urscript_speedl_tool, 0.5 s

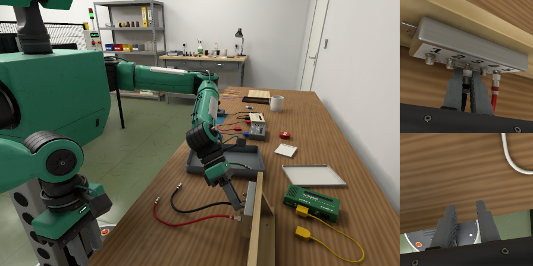R -212 385 299, 9 100 -3, -33 0 -94, 26. L 101 429 475, 46 74 -50, -28 -41 -87, 11. Base. Camera 511, 0 41 91, 100 0 0

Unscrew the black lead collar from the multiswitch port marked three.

speedl(in_tool([0.000, -0.001, 0.000, 0.00, 0.00, 0.00]), a=5) # right
rq_move(194) # right
speedl(in_tool([0.000, 0.000, -0.001, -1.28, 0.00, -0.90]), a=5) # left
rq_move(240) # left
set_base([0.000, 0.000, 0.000])
